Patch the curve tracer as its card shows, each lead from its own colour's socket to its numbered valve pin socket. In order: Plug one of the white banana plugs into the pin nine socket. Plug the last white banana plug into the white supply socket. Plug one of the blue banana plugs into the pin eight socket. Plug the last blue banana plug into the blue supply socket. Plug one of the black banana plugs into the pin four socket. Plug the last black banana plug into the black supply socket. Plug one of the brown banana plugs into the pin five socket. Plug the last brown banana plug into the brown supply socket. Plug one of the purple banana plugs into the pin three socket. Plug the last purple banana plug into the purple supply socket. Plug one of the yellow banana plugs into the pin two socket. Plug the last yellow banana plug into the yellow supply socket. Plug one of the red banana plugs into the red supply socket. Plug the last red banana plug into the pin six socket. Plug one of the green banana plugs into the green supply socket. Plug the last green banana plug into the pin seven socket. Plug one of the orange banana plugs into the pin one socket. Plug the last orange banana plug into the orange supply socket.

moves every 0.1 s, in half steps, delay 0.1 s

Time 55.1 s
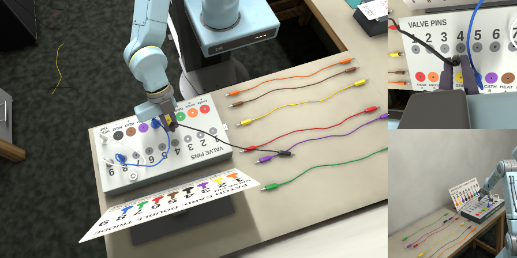C564 R472664332522586454410500457014e482571420

R505528490
hold
hold
R502500500
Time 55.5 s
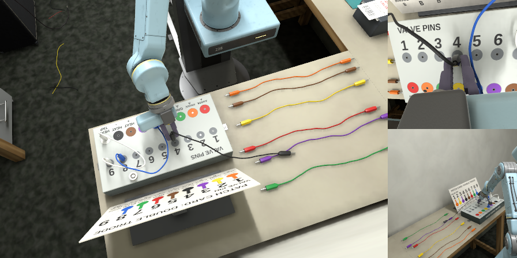C564 R472669330522585452409499458014e479575415

hold
R502502500
R502506498
R500512496
R500516498
R500518500
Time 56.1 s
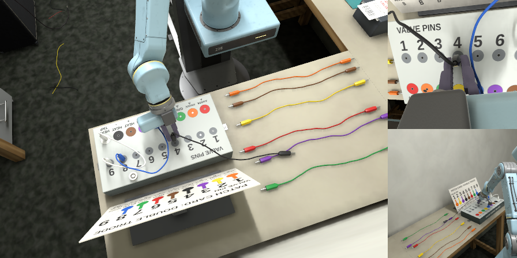C564 R472670329522585452410500457014e478576415

R500522500
R502528498
R504530496502500498500
R504528494504500498500
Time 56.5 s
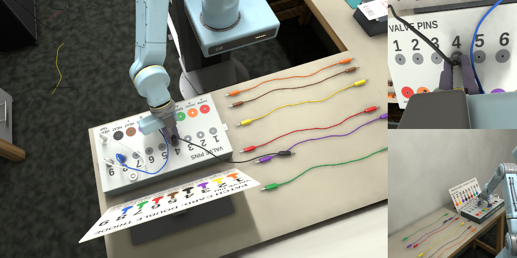C564 R472675329522585452410499457014e477578413

R504526494
hold
hold
hold
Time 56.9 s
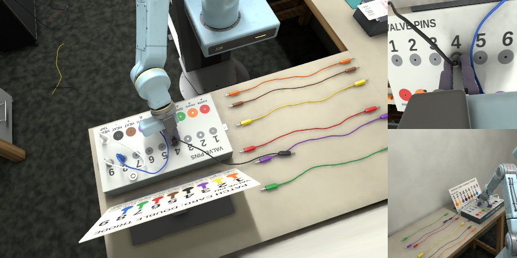C564 R472676329522586453409500458014e477579412

hold
R502506496500500498500
R502498500498500498500
R502496500
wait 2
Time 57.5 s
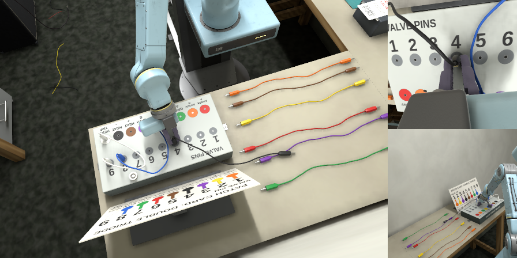C564 R472676329522585453409500458014e476579413

R502496500498500500510
hold
hold
hold
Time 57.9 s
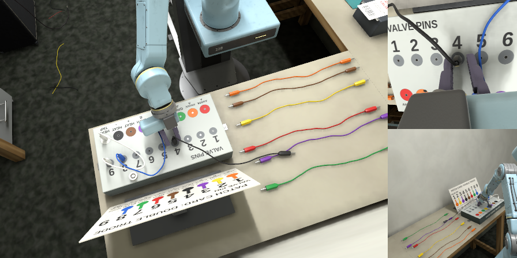C564 R473676329522585452409500458024e476579413

R499490506
R497470516
R492442527500504498500
R487416539501512494500
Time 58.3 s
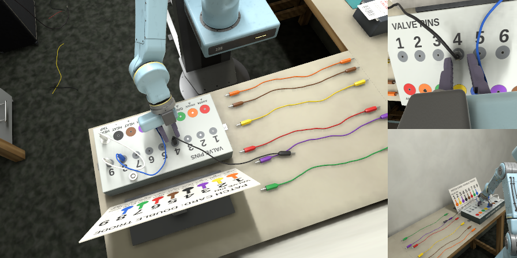C564 R472671332522585452409500458024e477577415

R490402549505526484500
R497404560513542469500
R519416560522550458500
R550432554526548452500
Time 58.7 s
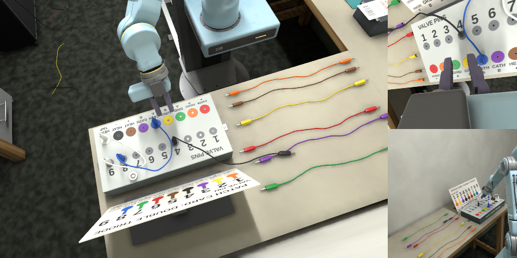C564 R471651343524584451403518482024e484565429

R582454531532542449500
R602478501537536445500
R612494477541532447500
R617502468545530448500
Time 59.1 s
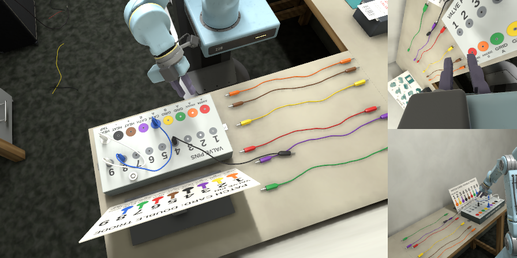C564 R489642347543582461417553519024e492561434

R615508463546530452503
R610518459550532456500
R604528457553532460500
R594538454555532462500
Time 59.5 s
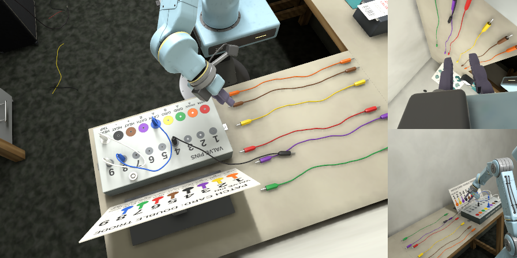C564 R514645339563574477448563558027e496566422

R591550449557534467500
R583558447559534471500
R577566446558536475500
R575572448558536477500
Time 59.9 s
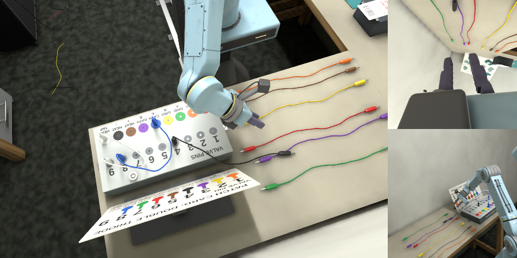C564 R533656328575565489480538590027e501578405

R570578456554532480500
R557586463545524488500
R540580475529514492500
R523566488512506497500
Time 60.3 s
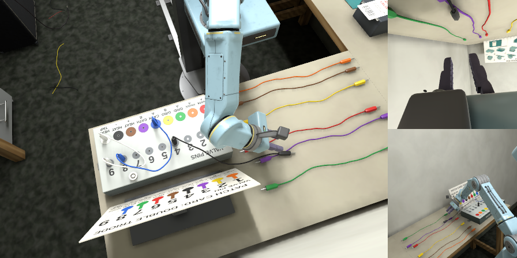C564 R547674319581558496503503600027e508595389

R508542499
R502516500500500500500
hold
R498500500
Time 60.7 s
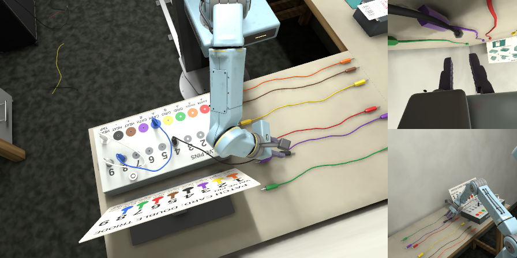C564 R549681318582557496505500600027e510603385

hold
R508504499498500506504
R522510498495500514500
R530522499494502520503
R526534498494502520500
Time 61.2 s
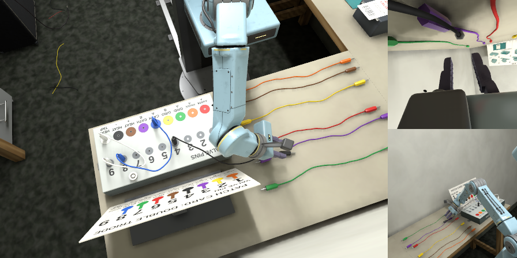C564 R551682318579561495505502600031e513602385

R514534497497502514500
R504528498
R496518500500500502493
R498508504
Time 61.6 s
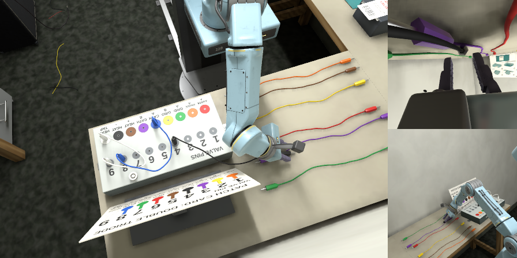C564 R554689317572569492506505600032e518603385

R501500508500500500486
R501498510
hold
hold
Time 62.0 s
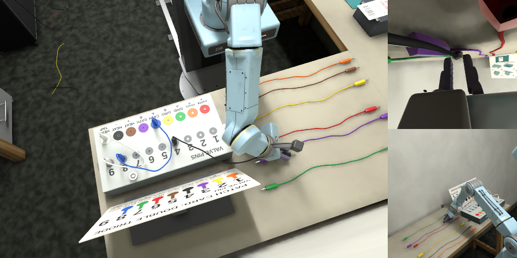C564 R554690319572569493505505600018e518602385

hold
R500500502500500500483
hold
R500500500
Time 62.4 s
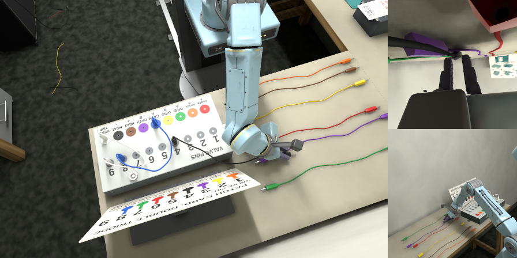C564 R554690319572569493505505600013e518602385

hold
hold
hold
R500476500496500500500
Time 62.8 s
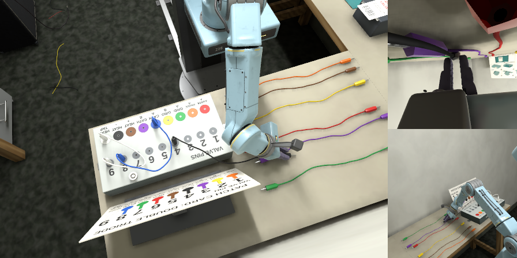C564 R554690319572569493505505600012e518602385

R498446502492498499500
R485412511482492502500
R468396519471486506500
R447390534461480511500
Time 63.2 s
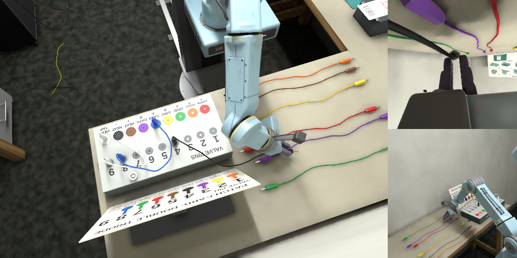C564 R553679320572569489503513599012e517594390

R430398544456474516500
R419406551454472520500
R413410553454474522500
R409412555452474524500
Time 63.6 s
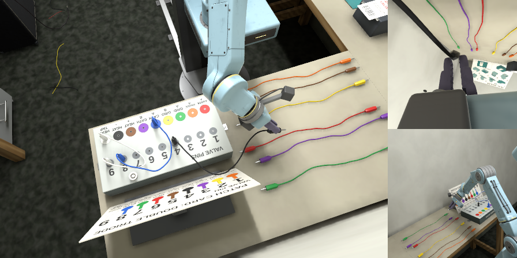C564 R539656329567571479482542589012e509575407

R405416554452474526500
R398426546455476530500
R387438537457480535500
R376456524461482535500
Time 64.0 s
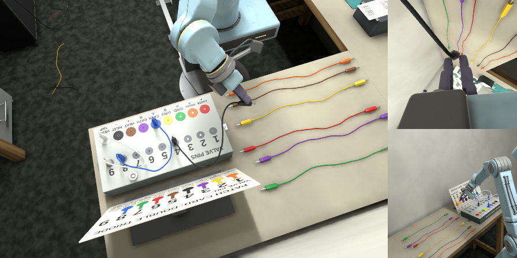C564 R518638341557574465456564564012e503562428

R368472515465482537500
R363482507469480540500
R365488505470480542500
R361490502472480544500
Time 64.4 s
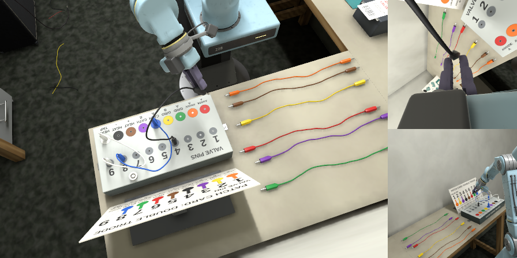C564 R490631345542577452431562538012e498558437

R365490503476480544500
R361490502480478546500
R361492502482478549500
R365504503486476547500
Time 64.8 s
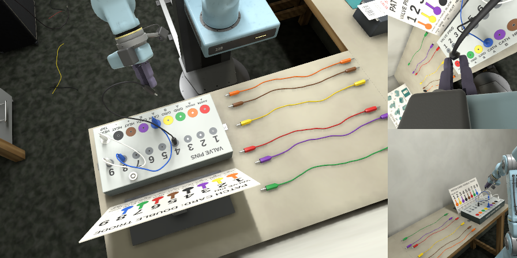C564 R459628345524579443409539515012e490560437

R369524503492474546500
R394566501501468540500
R428604500507462531500
R460626499512464519500
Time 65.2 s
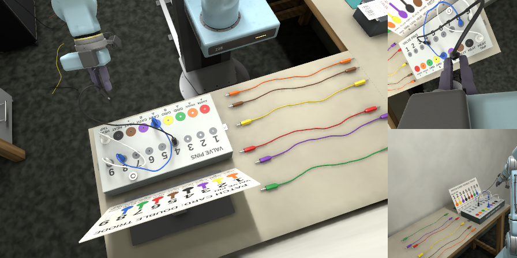C564 R432635346510581443401507493012e478565433

R476634496515470511500
R494620477512482505500
R504604458506492501500
R510562449
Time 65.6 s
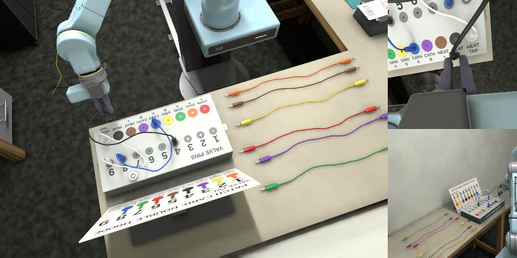C564 R426662344513587453404499471012e466578421

R514520451500500500500
R510500471
R505500490
hold
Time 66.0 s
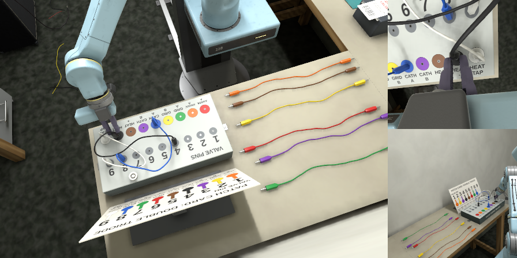C564 R428670335514588454405500470012e465585413

hold
R497498514495500488500
R494496524490500479500
R494496520491500483500
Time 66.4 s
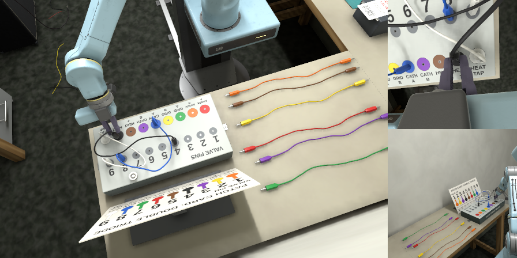C564 R428670336517587453405502470012e463585415

R499500506
R502508500
R500514502
R500510502
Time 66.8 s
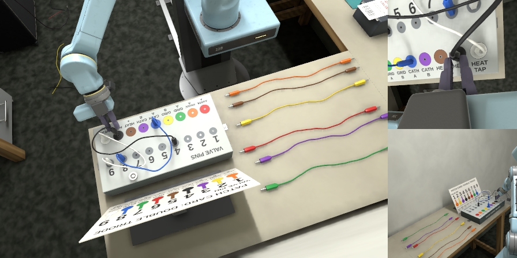C564 R428670338523583450405508469012e459585418

hold
R500506500
hold
hold
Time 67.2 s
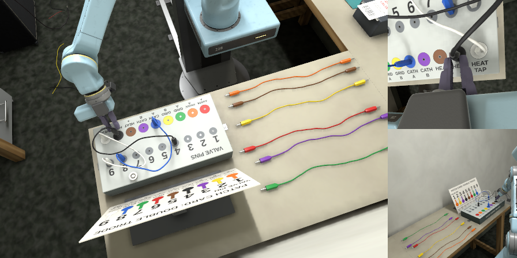C564 R428671338523583449405508469012e459586418

R500496500
R500488500
R500490496
R501498490
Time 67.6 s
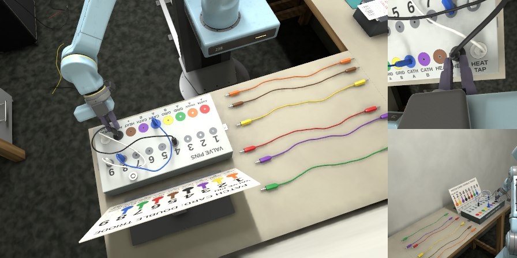C564 R427670338523583450405508469012e459585418

R501500492
hold
hold
hold
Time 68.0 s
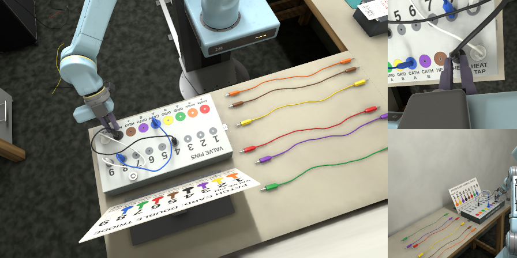C564 R428670337523583450405508469012e459586417

R500508500
R500514500
R500512500
hold
hold
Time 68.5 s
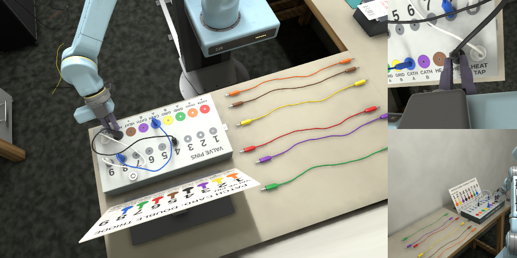C564 R428671337523583449405508469012e459586417

R500500500
R500494502
R501492506
R499496512
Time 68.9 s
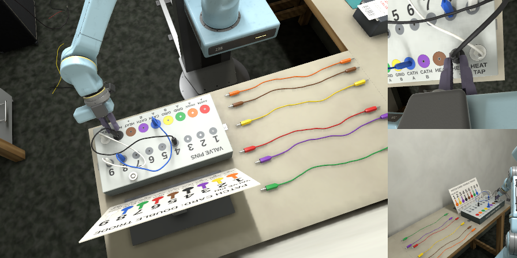C564 R427671337523583450405508469012e459586417

R497500510
hold
hold
R500506500
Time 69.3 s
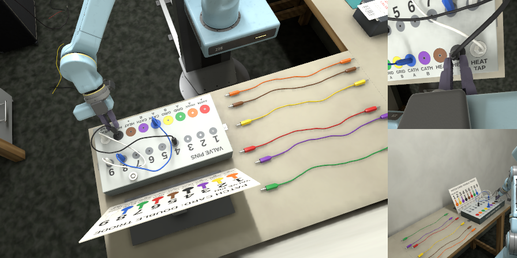C564 R427670339523583450405508469012e459585418

R500514500
R500512500
hold
hold
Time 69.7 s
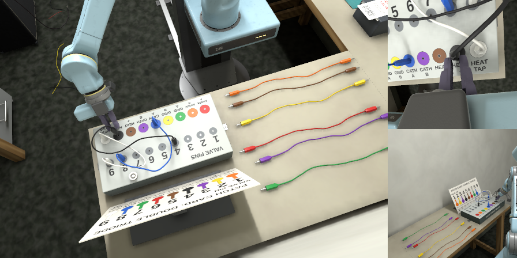C564 R427671339523583449405508469012e458585418

R500500502
R500494500
R503492488
R504494480
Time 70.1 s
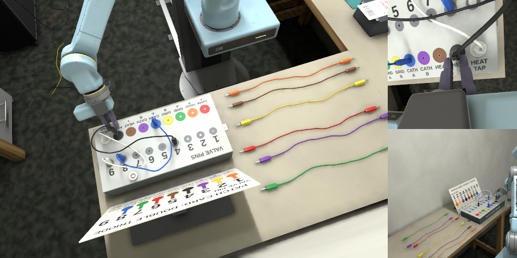C564 R427670338523583450405508469012e459585418

R503500486
hold
hold
hold
R500508500
